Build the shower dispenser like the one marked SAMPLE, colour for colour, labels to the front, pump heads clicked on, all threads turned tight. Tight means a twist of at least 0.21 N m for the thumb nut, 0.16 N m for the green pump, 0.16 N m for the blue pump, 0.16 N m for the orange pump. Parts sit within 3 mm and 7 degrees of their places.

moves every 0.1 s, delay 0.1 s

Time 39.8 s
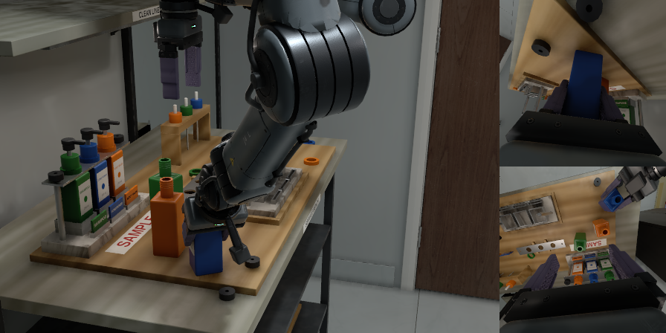C520 R470571540500600500471500404094e559533540 L480628508478571566405500469054e514533403

hold
hold
R500500500500500500460 L500500501500500500519
R500500500500500500460
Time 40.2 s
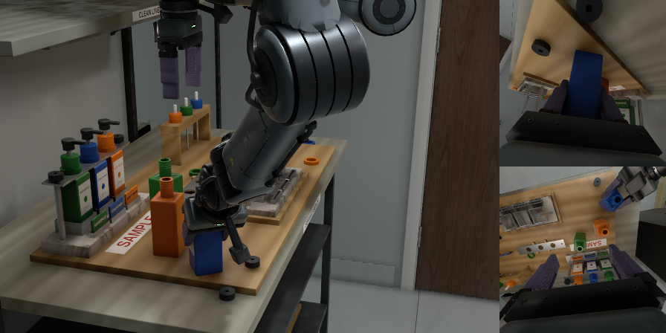C520 R469571540500600500471500404094e559533540 L480628508478571566405500469054e514533403

R500500500500500500460
hold
hold
R500500500500500500460
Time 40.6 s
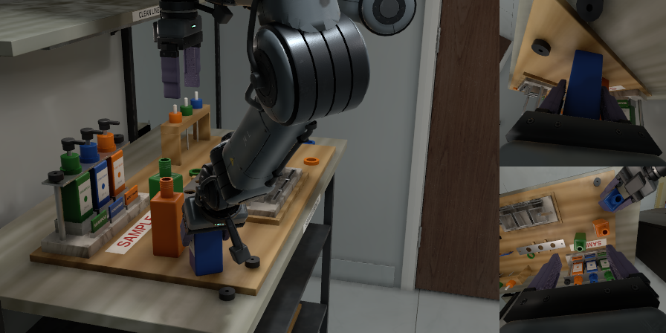C520 R469571540500600500471500404077e559533540 L480628508478572566405500469068e514533403

R500500500500500500460
R500500500500500500460
hold
hold
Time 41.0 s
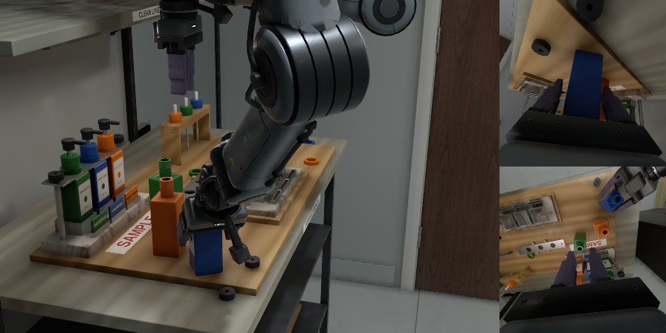C520 R469571540500600500471500404019e559533540 L480628508478571566405500469073e514533403

R500500501
R501505508500496500500 L502493494
R502512519500491500500 L505484487
R504521530500484500500e502498478 L507478479
